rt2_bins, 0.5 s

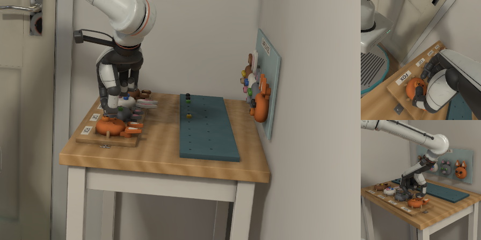R 420 -229 53, 0 0 -100, 14 99 0, 13, tips 24 42 155, 25 91 156, 9 62 105, -14 57 94, -30 55 84. Base. Camera -7 -1598 460, 40 87 -28, 92 -39 8

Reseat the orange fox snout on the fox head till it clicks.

0 128 128 123 128 128 132 231 128 128 128 128 128 128 128 128 128 128 128 128 128 128 128 128 128 128
